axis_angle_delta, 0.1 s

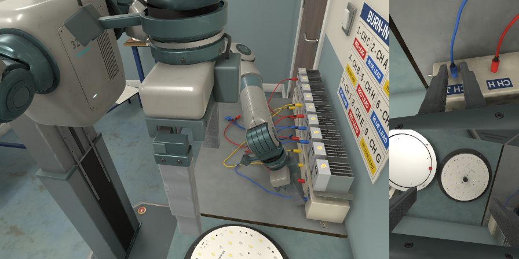R 463 -332 473, 0 0 -100, 0 100 0, 128. L 677 -21 50, 50 1 -87, 0 100 1, 22. Base. Camera 522 -537 720, -22 75 -62, 97 21 -9

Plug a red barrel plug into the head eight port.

right position: 0.0 0.0 0.0; rotation: -0.99 0.08 0.07 0.1
left position: -1.1 0.0 2.0; rotation: 0.06 0.14 0.99 0.5
